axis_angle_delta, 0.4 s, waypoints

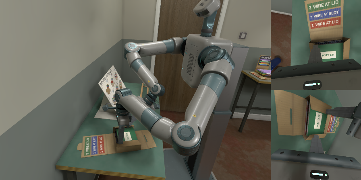R 489 180 75, 58 10 -81, 80 14 59, 0. L 542 312 52, 4 9 -100, 17 -98 -8, 0. Base. Camera 540 1001 670, -8 -91 -42, -100 6 5

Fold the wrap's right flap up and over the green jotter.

right position: -0.3 1.4 -2.2; rotation: -0.93 -0.37 -0.01 4.9
left position: -0.1 0.0 -0.8; rotation: -0.29 -0.94 -0.17 0.1; gripper: 0.0
base: 0.0 0.0 0.0
